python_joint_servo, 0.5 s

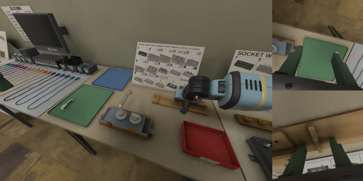R joints 129 53 -104 113 -120 77 -92, 573 -289 25, 46 -18 -87, 36 93 0, 45. L joints 159 58 -86 108 -58 115 -141, 402 298 305, 1 0 -100, 34 94 0, 56. Torso joints 330. Base. Camera 224 -5 419, 76 -4 -65, -5 -100 0
right.servo_j([2.245, 0.919, -1.821, 1.980, -2.100, 1.348, -1.613])
right.gripper.move(0.045)
left.servo_j([2.781, 1.006, -1.505, 1.889, -1.015, 2.009, -2.462])
left.gripper.move(0.056)
torso.move(0.330)
base.move(0.000, 0.000, 0.000)

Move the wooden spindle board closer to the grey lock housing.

right.servo_j([2.238, 0.916, -1.823, 1.971, -2.108, 1.340, -1.615])
right.gripper.move(0.005)
